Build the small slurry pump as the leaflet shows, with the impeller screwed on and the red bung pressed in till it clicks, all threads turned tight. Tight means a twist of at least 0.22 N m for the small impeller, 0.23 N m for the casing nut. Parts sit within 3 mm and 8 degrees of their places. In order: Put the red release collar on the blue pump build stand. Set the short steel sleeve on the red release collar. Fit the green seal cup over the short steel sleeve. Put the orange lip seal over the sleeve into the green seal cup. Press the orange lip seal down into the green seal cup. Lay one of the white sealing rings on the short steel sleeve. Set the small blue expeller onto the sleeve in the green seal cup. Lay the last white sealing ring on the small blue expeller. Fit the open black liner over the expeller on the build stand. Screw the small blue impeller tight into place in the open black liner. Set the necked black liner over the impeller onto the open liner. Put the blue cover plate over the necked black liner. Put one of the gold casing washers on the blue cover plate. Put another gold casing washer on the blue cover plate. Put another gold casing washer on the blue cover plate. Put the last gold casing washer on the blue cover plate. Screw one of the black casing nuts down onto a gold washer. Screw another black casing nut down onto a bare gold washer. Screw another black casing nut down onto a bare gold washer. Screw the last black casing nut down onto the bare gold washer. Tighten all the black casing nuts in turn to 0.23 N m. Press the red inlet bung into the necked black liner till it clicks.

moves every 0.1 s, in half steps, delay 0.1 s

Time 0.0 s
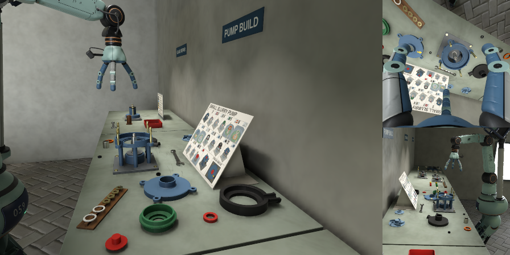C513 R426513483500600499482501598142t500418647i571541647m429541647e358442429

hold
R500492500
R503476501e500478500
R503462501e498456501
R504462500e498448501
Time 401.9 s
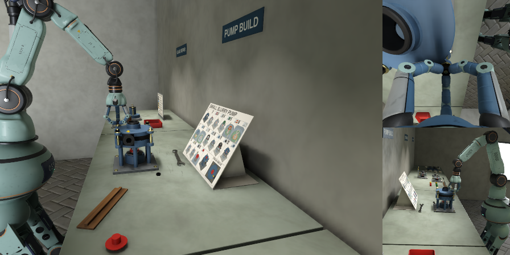C513 R414558520500600500411500545012t500485631i512507631m488506631e354437496

R500502500500614500500
R500502500501610502500
R500502500501612502500
R500502500500612500500
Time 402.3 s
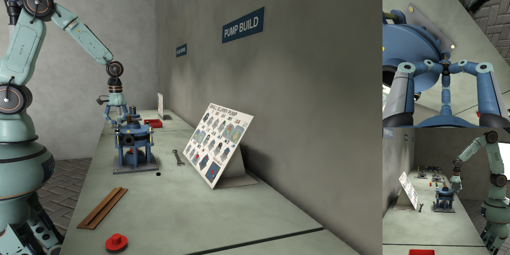C513 R414558520500600500474500597012t500485631i512506632m488506632e354437496

R499502498500610500500
R499502498501610502500
R499502498501612502500
R499502498501612502500
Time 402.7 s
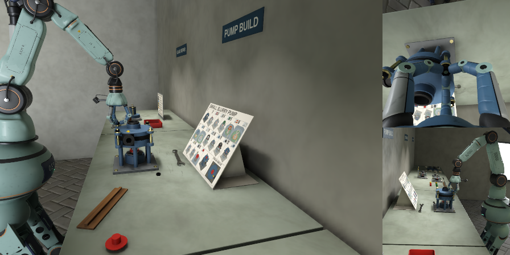C513 R414558520500600500554500584012t500485631i512506632m488506632e354437496

R498502501500612500500
R498502501500614500500
R497502499501612502500
R497502499501612502500
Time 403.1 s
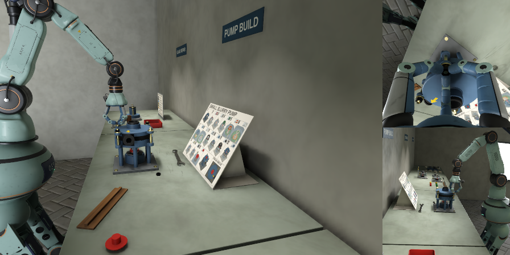C513 R414559520500600500599500517012t500485631i512506632m488506632e354437496

R498502501500612500500
R498502501500610500500
R498502501501610502500
R498502501501614502500
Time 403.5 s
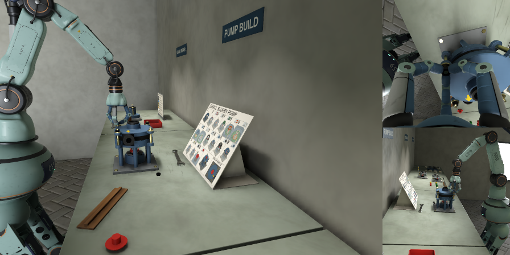C513 R414559520500600500578500438012t500485631i512506632m488506632e354437496

R498502501500610500500
R499502503500610500500
R499502503500612500500
R499502503500612500500
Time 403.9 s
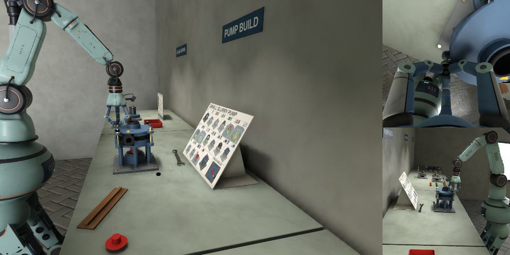C513 R414559520500600500507500400012t500485631i512506632m488506632e354437496

R499502503501612502500
R501502502501612502500
R501500502500604500500
R501500502500566500500
